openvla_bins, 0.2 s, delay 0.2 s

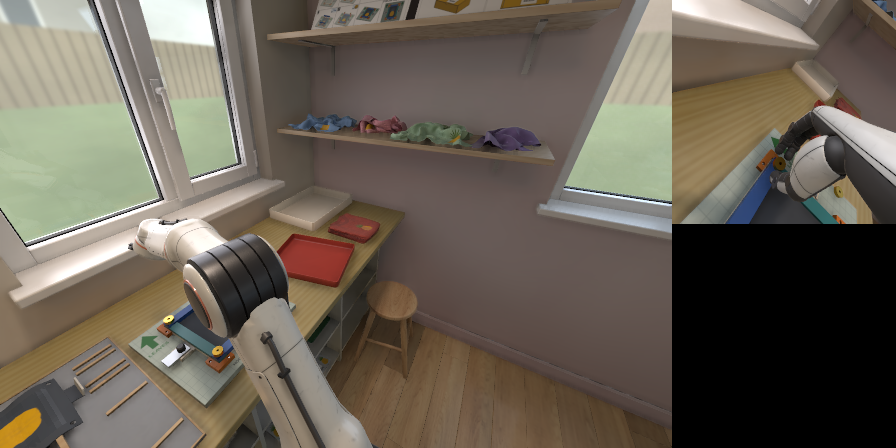R -404 194 848, -1 87 49, 26 -47 84, 30, tips 22 41 176, 33 92 178, 9 92 177, -14 57 93, -30 55 85. Base. Camera 1452, 0 -87 -49

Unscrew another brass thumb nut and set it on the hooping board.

128 128 128 128 173 153 57 128 128 128 128 128 128 128 128 128 128 128 128 128 128 128 128 128 128
